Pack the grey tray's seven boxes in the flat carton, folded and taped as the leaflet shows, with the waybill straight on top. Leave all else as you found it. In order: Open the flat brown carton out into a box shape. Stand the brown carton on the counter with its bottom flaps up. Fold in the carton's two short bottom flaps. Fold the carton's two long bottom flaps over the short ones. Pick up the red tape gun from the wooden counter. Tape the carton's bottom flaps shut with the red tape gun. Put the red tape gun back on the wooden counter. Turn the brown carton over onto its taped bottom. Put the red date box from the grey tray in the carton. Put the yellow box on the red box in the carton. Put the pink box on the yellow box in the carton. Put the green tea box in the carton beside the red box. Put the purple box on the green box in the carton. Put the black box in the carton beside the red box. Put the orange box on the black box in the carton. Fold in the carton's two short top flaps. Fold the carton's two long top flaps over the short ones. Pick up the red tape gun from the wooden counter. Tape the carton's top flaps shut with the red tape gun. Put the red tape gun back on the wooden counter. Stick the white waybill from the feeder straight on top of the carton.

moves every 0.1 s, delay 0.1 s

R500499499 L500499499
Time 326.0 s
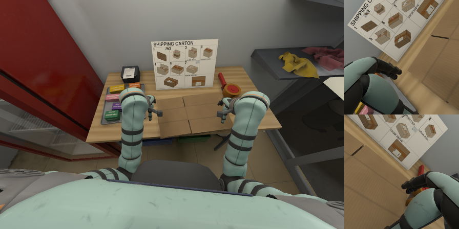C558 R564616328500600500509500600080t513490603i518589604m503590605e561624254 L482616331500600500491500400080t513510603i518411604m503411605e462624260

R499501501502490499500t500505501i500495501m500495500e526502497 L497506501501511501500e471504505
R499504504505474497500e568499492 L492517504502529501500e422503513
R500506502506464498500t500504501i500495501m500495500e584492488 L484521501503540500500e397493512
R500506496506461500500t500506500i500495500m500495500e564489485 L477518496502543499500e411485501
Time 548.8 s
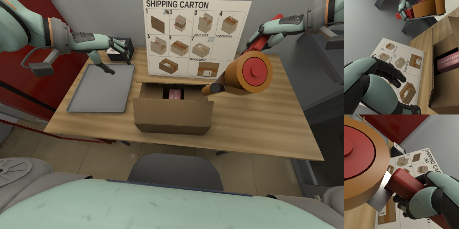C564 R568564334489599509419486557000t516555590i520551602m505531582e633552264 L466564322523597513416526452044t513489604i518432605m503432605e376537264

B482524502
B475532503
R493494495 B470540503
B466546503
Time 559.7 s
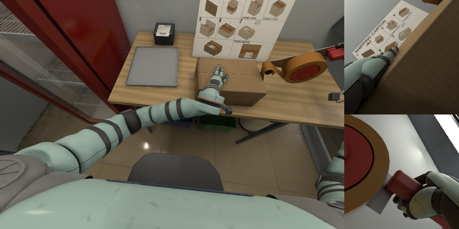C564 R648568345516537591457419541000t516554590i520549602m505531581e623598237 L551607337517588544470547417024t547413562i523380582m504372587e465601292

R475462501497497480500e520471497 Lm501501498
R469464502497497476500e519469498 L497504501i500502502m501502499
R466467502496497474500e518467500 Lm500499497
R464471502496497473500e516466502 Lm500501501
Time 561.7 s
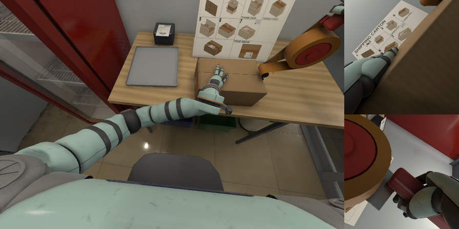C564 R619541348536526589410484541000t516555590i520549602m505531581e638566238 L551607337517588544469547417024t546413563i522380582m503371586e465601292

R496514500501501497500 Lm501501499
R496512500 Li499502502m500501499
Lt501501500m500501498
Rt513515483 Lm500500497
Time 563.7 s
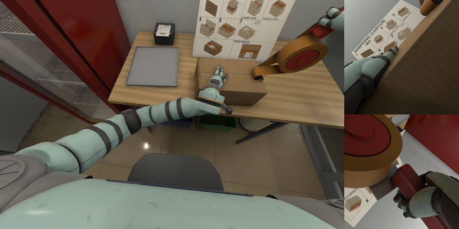C564 R618546349539520590408506539000t516556590i520551602m505530580e639563238 L551607337517589543469546417025t547413562i522379581m504370584e465601293

R495500500i497483493 Lm500502502
R486499501500500497500e499503506 Lt500501501m500501501
R480500501 Lm500502502
R477500502500500496500
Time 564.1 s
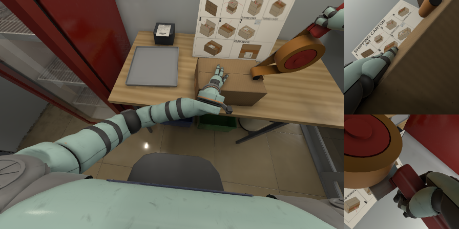C564 R616545349539520590408507539000t516556590i520551602m505530580e639564239 L551607337517589543469546417025t547413562i522379581m504371585e465601293

R477499502 Lt500501501m499502503
R477499502500499497500 Lt501501501
R478500502500499497500 Lt502502501
R477500501 Lm499502502
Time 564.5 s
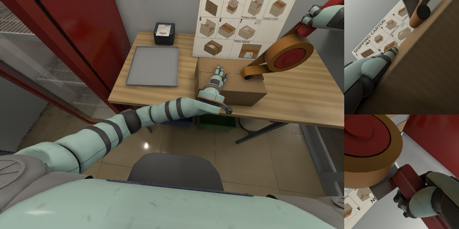C564 R607545350540519590408508539000t516556590i520551602m505530580e638563243 L551607337517589543469546417025t545413562i523379581m504371585e465601293

R478500501500500497500 L499499499
R482500501 L499488496t504502501i500502502
R485500501e496507510 L498480487t500500501
R486500500e495508509 L495482471t499498500i500499499m500499500e504503493
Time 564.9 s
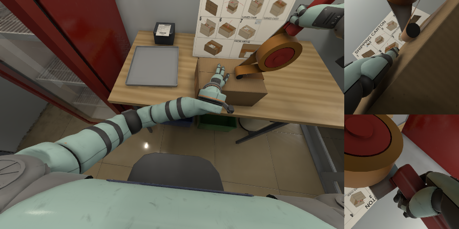C564 R598545350540519590408509539000t516556590i520551602m505530580e637564248 L551604336516589543469546417025t548414563i522381583m503373587e466601292

R486500499e496505508 L491490458m500499499e502509489
R486500499e497503508 L489496453t499499499e500511488
R483500501e496503511 L490498460i500499499e501506493
R476500502 L494499479m501500500e501502497
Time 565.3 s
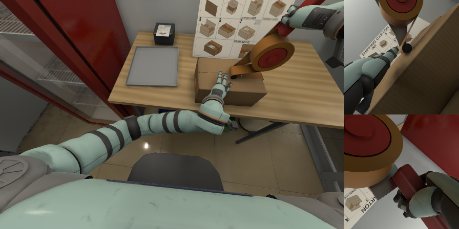C564 R592545351540518590408509539000t516556590i520551602m505530580e635566252 L548600318517589543469546417023t546413563i522380582m503373588e466605288

R471501503 Lm501501500e502500499
R469500503 Lm500497496
R468500502 Lm500497496
R468500501
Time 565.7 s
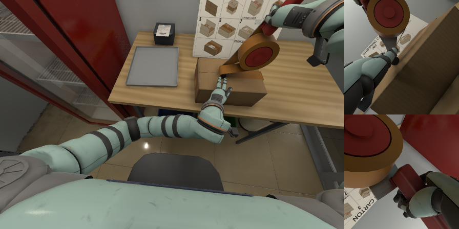C564 R580545352540518590408509539000t516556590i520551602m505530580e631567261 L547600315516589543469546417023t546413563i522379581m504375590e466606287

R468500501
R468500501
R469500502e481507524 L499499499
R469499502
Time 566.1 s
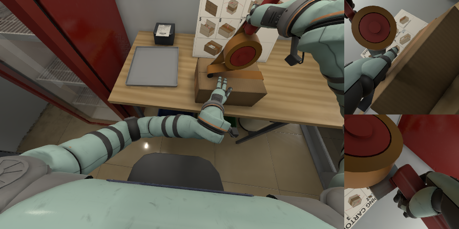C564 R568545353540518590408509539000t516556590i520551602m505530580e625569272 L547600315516589543469546417023t546413563i522379581m504374589e467606287

R468495502501500498500
R467487501501500497500
R464480501500501492500
R458477502499500484500
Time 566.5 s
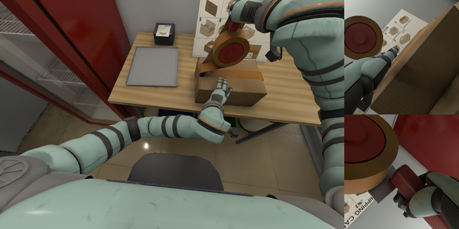C564 R556543354540517590409510539000t516556590i520551602m505530580e615569283 L547601315516589543469546417023t546413563i522379581m504374589e466606286

R451480502498500478500t516515482
R445488502498500475500m502493487e450473535
R442496503497499473500
R442500503496499472500
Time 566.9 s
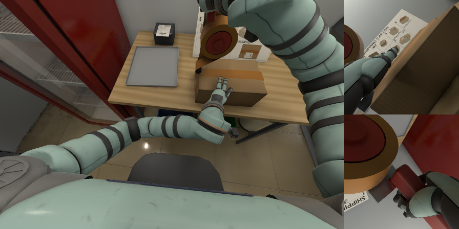C564 R533536356545504589418543539000t516556590i520551602m505530580e597556299 L547600315516589543469546417023t546413563i522379581m504374589e467606286

R444505503496499472500 L501499504m500501500e500494507
R447517503496499473500 L506499516m500497496e499486517
R450526503496499473500 L511500526m500497496e501481521
R451530503496499472500 L512500530e502480519
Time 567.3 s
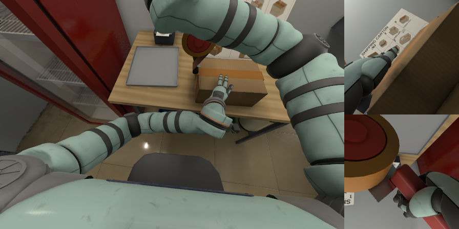C564 R509540358543489590444574536000t516556590i520551602m505530580e573547307 L549600320515589543469546417023t546413563i522379581m504375590e467603289

R454532502496499472500 L511500529500500500500e502481517
R461535501497499474500 L510501526e502482515
R469538500496499475500 L509505521
R474539500496499477500 L506509513
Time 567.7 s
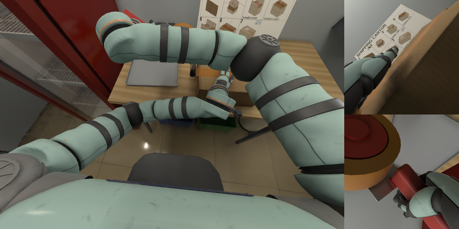C564 R490555360536476590479592533000t516556590i520551602m506530580e550547306 L554602332515589543469545416023t546413563i522379581m504374589e469595296

R479538500496499480500 L502512507
R486535500497499484500e475503491 L500513504
R493527500497499490500t517515482e483496494 L500511501
R498513499498500495500t516515482e492497497 L501507500t499499500m500502502
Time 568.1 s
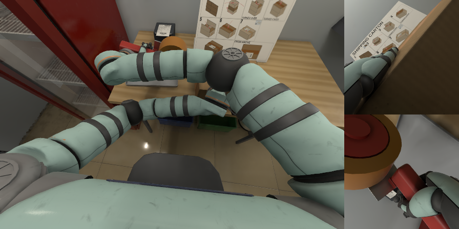C564 R482570360529470591503595530000t516556590i520551602m506530580e536551301 L555607336515589543469546417024t546413563i522379581m504372587e468594297

Rt514515483 Lm500500499
Lt500500501m500500499
Rt513515483m502493486 Lm500500499
Rt512515483 Lt500501501m500500499
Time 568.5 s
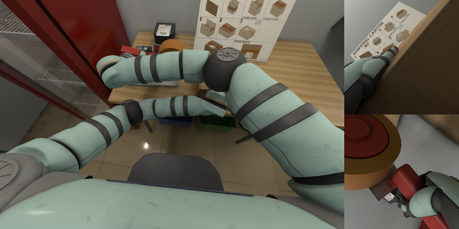C564 R481573361528470591506595530000t516556590i520551602m506530580e534550301 L556607336516589544470546417025t547412562i522379581m503371586e468594298

R501498500 Lt501501501m501500498
R502498500 Lt500501501m501503502
Lm500500498
R502498500 Lm500503501
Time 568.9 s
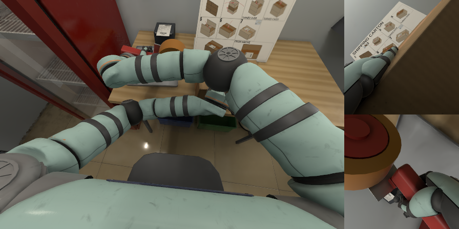C564 R482573361528470591506595529000t516556590i520551602m506530579e534550301 L556607336516589543470546417025t547412562i522379581m504371586e468594298

Lm500500497
Lt499500501m500502499
R502498499 Lm500501498
R506497499499499500500 Lm500500498
